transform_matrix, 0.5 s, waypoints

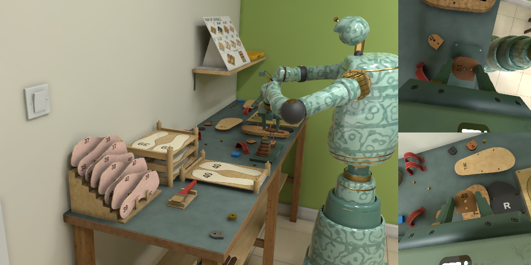R 533 -59 169, 62 0 -78, 0 -100 0, 47. L 406 137 107, 4 -39 -92, -100 1 -4, 52. Base. Camera 44 1951 645, 35 -89 -30, -93 -38 2
right matrix: 0.784 0.002 0.621 0.533 -0.001 -1.000 0.004 -0.059 0.621 -0.004 -0.784 0.169; gripper: 0.047
left matrix: -0.028 -0.999 0.035 0.406 -0.920 0.012 -0.392 0.137 0.391 -0.044 -0.919 0.107; gripper: 0.052
base: 0.000 0.000 0.000

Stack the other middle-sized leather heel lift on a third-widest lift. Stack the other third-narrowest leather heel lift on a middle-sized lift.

right matrix: 0.783 0.002 0.622 0.534 -0.001 -1.000 0.003 -0.059 0.622 -0.003 -0.783 0.169; gripper: 0.037
left matrix: -0.009 -1.000 -0.007 0.407 -0.900 0.011 -0.437 0.138 0.437 0.002 -0.900 0.065; gripper: 0.042
